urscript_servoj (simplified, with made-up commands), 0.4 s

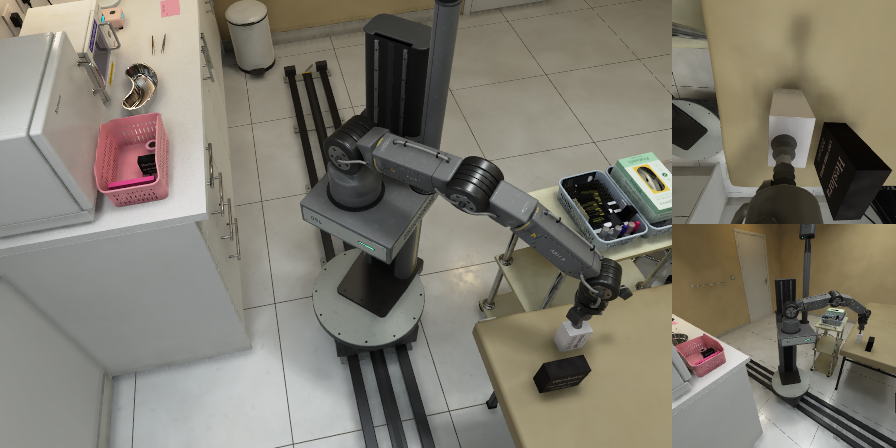R joints -83 73 15 51 -21 56 126, 69 649 810, 5 5 -100, 45 89 6, 0. Torso joints 504. Base. Camera 831 522 1999, -48 -37 -80, -56 83 -5
servoj([-1.4533, 1.2656, 0.2691, 0.8814, -0.3625, 0.9845, 2.2014])
rq_move(255)
set_torso([0.504])
set_base([0.000, 0.000, 0.0000])

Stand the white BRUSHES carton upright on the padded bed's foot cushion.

servoj([-1.4542, 1.2704, 0.2661, 0.8845, -0.3647, 0.9762, 2.2040])
rq_move(0)
set_base([0.000, 0.000, -0.0001])
